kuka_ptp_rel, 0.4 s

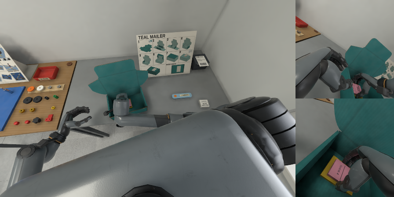R joints 11 13 -64 103 -20 -84 72, 428 43 831, 1 -1 -100, 100 -5 1, 54, tips 16 10 124, 27 81 125, 6 81 125, -16 80 121. L joints -41 36 10 130 109 -39 4, 375 225 955, 16 -94 -28, -99 -17 1, 36, tips 17 -21 123, 26 -73 125, 6 -73 125, -15 -73 121. Torso joints 723. Base. Head -20 63. Camera 110 -21 1457, 43 -16 -89, -34 -94 0

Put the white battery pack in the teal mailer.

R: GRIP(68.7)
R: SET_thumb({thumb_x -0.3, thumb_y -6.9, thumb_z 0.0})
R: SET_index({index_x 1.2, index_y 6.3, index_z 0.0})
R: SET_middle({middle_x 0.0, middle_y 7.3, middle_z 0.0})
R: SET_ring({ring_x -1.2, ring_y 8.3, ring_z 0.0})
L: GRIP(35.9)
